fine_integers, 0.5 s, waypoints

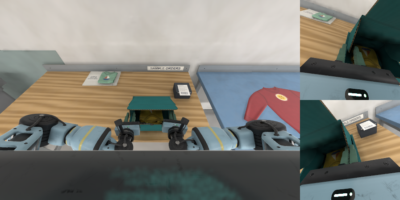R 422 -121 139, 97 -5 -25, -7 -99 -10, 3. L 413 106 132, 96 0 -27, 2 -100 5, 24. Base. Head 0 50. Camera 107 0 626, 64 0 -77, 0 -100 0
42246,-12063,13857,-24485,1816,-19084,257,41339,10556,13232,24798,650,18852,2364,0,0,0,-1,8712

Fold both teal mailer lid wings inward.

42255,-12051,13882,-24408,1850,-19165,324,37567,10551,14304,24794,267,18836,2664,-5,7,0,3,8712
